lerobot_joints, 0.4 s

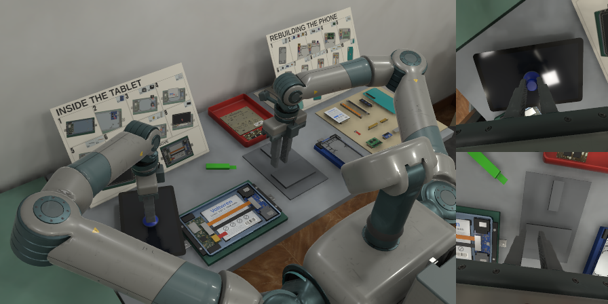R joints 109 42 -100 117 -76 86 -106, 523 -188 69, 0 0 -100, 0 -100 0, 27. L joints 122 43 -118 111 -71 78 -52, 555 237 75, 0 1 -100, 92 -39 0, 22. Torso joints 500. Camera -208 574 1022, 59 -46 -66, -59 -81 3
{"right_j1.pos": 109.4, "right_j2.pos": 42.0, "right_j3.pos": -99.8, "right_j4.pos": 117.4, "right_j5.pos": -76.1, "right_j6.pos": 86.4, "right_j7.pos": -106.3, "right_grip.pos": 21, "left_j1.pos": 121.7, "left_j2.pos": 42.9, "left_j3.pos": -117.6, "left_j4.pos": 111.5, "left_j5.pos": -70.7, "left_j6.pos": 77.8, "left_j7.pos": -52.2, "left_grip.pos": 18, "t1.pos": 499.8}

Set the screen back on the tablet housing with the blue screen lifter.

{"right_j1.pos": 109.4, "right_j2.pos": 42.0, "right_j3.pos": -99.8, "right_j4.pos": 117.4, "right_j5.pos": -76.1, "right_j6.pos": 86.4, "right_j7.pos": -106.2, "right_grip.pos": 21, "left_j1.pos": 119.8, "left_j2.pos": 37.6, "left_j3.pos": -112.8, "left_j4.pos": 116.2, "left_j5.pos": -70.4, "left_j6.pos": 76.9, "left_j7.pos": -62.7, "left_grip.pos": 0, "t1.pos": 499.8}
